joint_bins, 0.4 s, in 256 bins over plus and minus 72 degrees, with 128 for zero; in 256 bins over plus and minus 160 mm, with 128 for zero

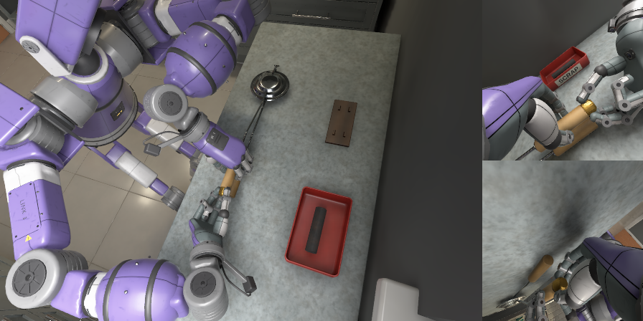R joints 117 41 -86 72 149 -97 135, 496 -71 65, -22 97 0, -69 -16 -71, 17, tips 11 29 124, 25 60 125, 6 62 126, -10 43 56. L joints 141 20 -93 117 68 -94 104, 486 -17 71, 0 -1 -100, -99 -14 0, 21, tips 15 -26 124, 21 -63 126, 4 -62 126, -12 -61 122. Torso joints 294. Base. Camera 714 -173 633, -35 30 -89, 84 52 -16

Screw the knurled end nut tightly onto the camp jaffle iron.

129 136 129 139 121 139 112 89 129 119 128 128 137 128 128 137 128 128 126 132 128 128 128 128 128 128 128 101 128 137 128 128 118 128 128 118 128 128 118 128 128 128 128 128
